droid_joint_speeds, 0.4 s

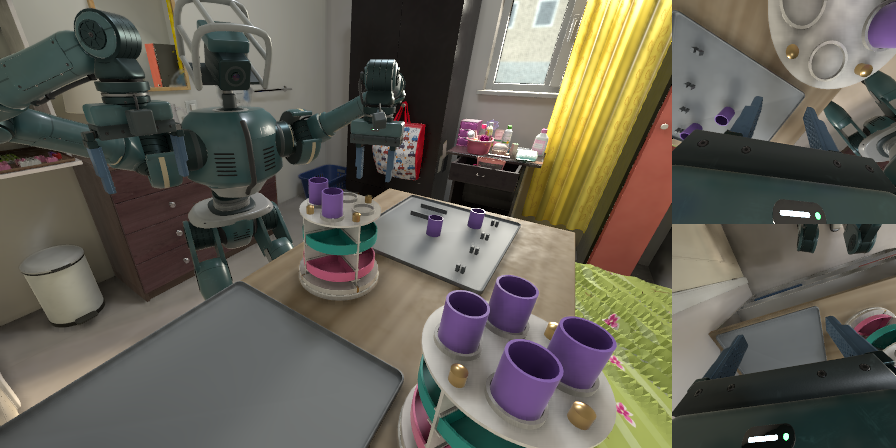R joints 134 56 -99 105 -58 110 38, 370 -261 1068, 0 0 -100, -26 96 0, 110. L joints 127 38 -106 91 -62 97 -4, 462 184 1020, 1 0 -100, -81 -58 0, 58. Torso joints 258. Base. Camera 970 -287 1240, -72 52 -46, 57 82 2

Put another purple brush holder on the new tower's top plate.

[0.00, 0.00, 0.00, 0.00, 0.00, 0.00, 0.00, 0.00, -0.19, 0.48, -0.12, 0.05, -0.33, -0.07, -0.44, 0.47, 0.000, 0.000, 0.000, 0.000]
